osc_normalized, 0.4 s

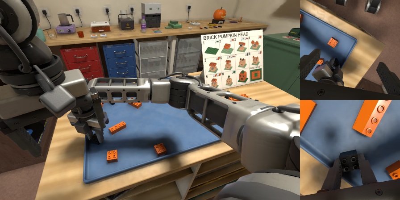R 473 -49 806, 0 1 -100, -74 -67 -1, 30. L 342 -9 997, 0 0 -100, 0 100 0, 110. Base. Camera 112 -47 1223, 65 -43 -62, -55 -84 0

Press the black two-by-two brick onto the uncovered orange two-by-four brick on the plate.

[-0.016, -0.049, 0.231, -0.011, 0.005, 0.014, 0.98, 0.000, 0.000, 0.000, 0.000, 0.000, 0.000, -1.00, 0.000, 0.000, 0.000]
